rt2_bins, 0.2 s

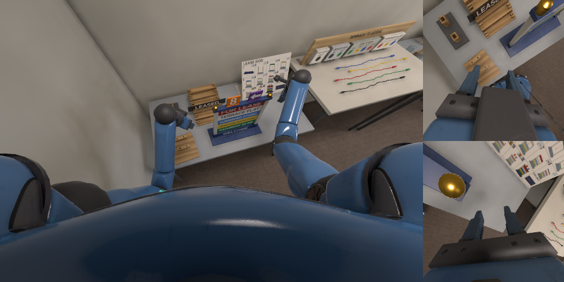R 676 -439 325, 39 -15 -91, 79 -45 41, 46. L 480 115 365, 41 -15 -90, -48 -88 -7, 60. Base. Camera 91 -1 967, 43 -1 -90, -3 -100 0

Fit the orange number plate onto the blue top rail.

0 128 128 128 128 128 128 130 110 149 120 132 128 146 94 128 128 128
